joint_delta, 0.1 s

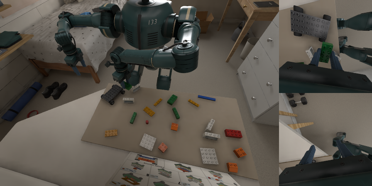R joints 127 94 -123 134 -89 95 123, 292 -360 131, 0 -1 -100, -99 -14 0, 70. L joints 99 5 -102 110 -85 77 -5, 308 -51 92, -1 0 -100, -95 32 1, 31. Torso joints 309. Base. Camera 744 225 653, -56 -25 -79, -32 95 -7

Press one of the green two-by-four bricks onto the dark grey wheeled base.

R502500502500502502500500 L493425509424508502497469 T499 B500500500
